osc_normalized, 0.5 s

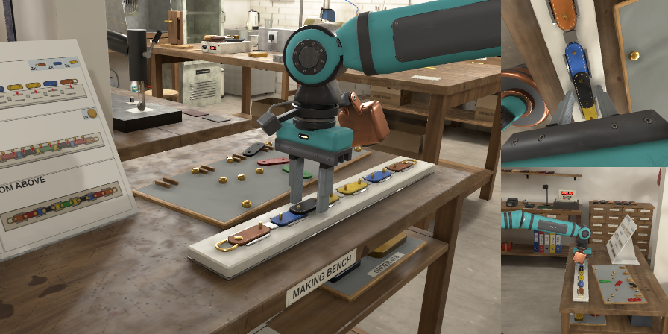R 718 2 38, 0 0 -100, 95 -32 0, 40. Camera 512 704 333, 38 -87 -32, -91 -41 2

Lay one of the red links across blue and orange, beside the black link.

[0.047, -0.165, 0.162, 0.000, 0.003, 0.158, 0.27]
